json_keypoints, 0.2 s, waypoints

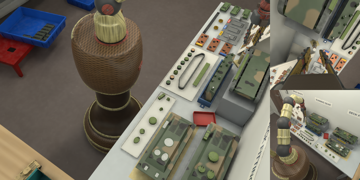R 751 272 190, 1 0 -100, -96 -26 -1, 36. Base. Camera 485 -887 1089, -20 56 -80, 94 33 0
{"arm": {"points": [749.7, 272.1, 310.1, 777.6, 278.9, 190.3, 723.9, 264.3, 189.9]}, "base": [0.0, 0.0, 0.000]}

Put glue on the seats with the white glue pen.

{"arm": {"points": [751.8, 270.3, 296.2, 779.7, 277.1, 176.4, 726.0, 262.5, 176.1]}, "base": [0.1, 0.2, 0.000]}
